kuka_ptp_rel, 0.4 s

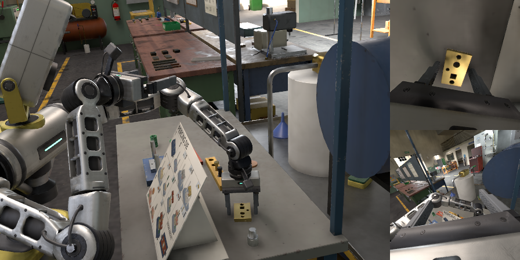R joints 71 11 -33 125 -122 69 30, 362 86 476, 38 92 -7, 92 -38 -4, 110. L joints 95 35 -123 73 -76 63 -46, 531 252 14, 0 0 -100, -98 -18 0, 70. Torso joints 432. Base. Camera 719 -791 703, -27 89 -37, 96 25 -9

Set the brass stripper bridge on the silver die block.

L: PTP_REL {A1 0.00, A2 0.05, A3 0.00, A4 0.09, A5 -0.05, A6 -0.02, A7 0.07}
L: GRIP(29.8)
